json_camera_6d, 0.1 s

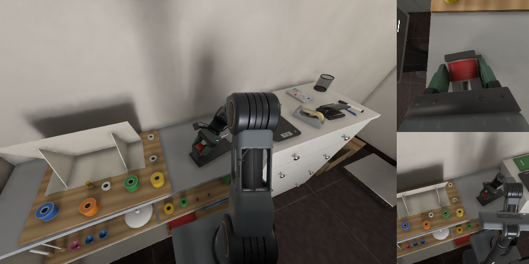R 11 77 736, -55 79 28, -55 -59 59, 60. Base. Camera 658, 0 -71 -71
{"arm": {"position": [0.011, 0.077, 0.736], "rotation": [-0.635, -0.170, -0.754, -0.547, -0.591, 0.593], "gripper": 0.060}, "base": [0.000, 0.000, 0.000]}

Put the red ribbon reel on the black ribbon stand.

{"arm": {"position": [0.010, 0.079, 0.734], "rotation": [-0.633, -0.172, -0.755, -0.550, -0.587, 0.594], "gripper": 0.068}, "base": [0.000, 0.000, 0.001]}
